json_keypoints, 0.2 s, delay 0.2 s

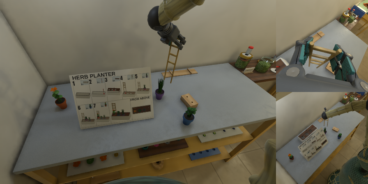R 781 -369 363, 41 -65 -65, -85 -53 0, 58. Base. Head -12 43. Camera 131 -18 666, 71 -15 -69, -21 -98 0
{"arm": {"points": [732.6, -291.2, 440.2, 814.4, -348.0, 362.6, 748.2, -389.7, 362.9]}, "base": [0.0, 0.0, 0.000], "head": [-0.211, 0.757]}

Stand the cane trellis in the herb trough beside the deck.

{"arm": {"points": [769.1, -217.5, 455.8, 860.3, -256.0, 379.6, 812.3, -306.5, 379.4]}}
